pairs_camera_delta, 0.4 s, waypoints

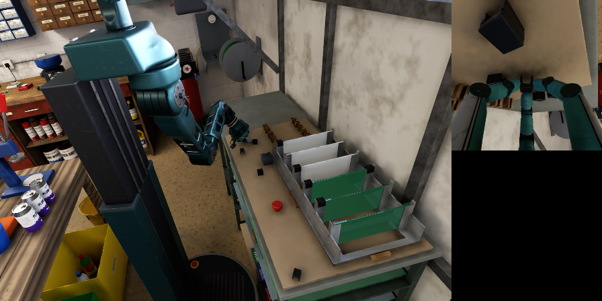R 99 -63 1347, 35 34 87, -65 -58 49, 16, tips 0 -19 151, 15 9 151, -11 6 149. Base. Camera 766, -14 -81 -57

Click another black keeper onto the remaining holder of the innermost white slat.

position x=+24 y=-27 z=-48 rotation rx=-0.1 ry=+3.1 rz=+0.6 grip=-15 thumb thumb_x=+0 thumb_y=+6 thumb_z=-2 index index_x=-6 index_y=-4 index_z=-3 middle middle_x=+2 middle_y=-1 middle_z=-1 | base forward=+0 left=+0 turn_left=+0.0
